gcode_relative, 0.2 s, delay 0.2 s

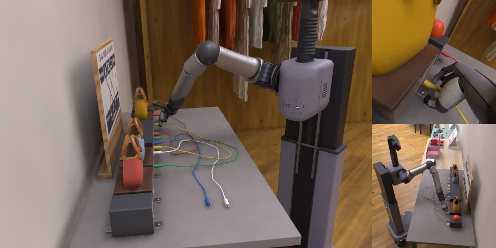R 298 -590 33, 34 -30 -89, -65 -76 0, 6, tips 13 26 90, 15 49 92, 6 38 53, -8 36 47. Base. Camera 1209 509 562, -66 -66 -35, -70 72 -4

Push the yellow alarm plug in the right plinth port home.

G91 G1 X-1.2 Y1.3 Z-0.2 A0.0 B0.0 C0.0 S9.8
M100 (thumb) -0.1 2.2 0.3
M100 (middle) 0.0 -1.4 2.9
M100 (ring) 0.0 -1.4 2.9
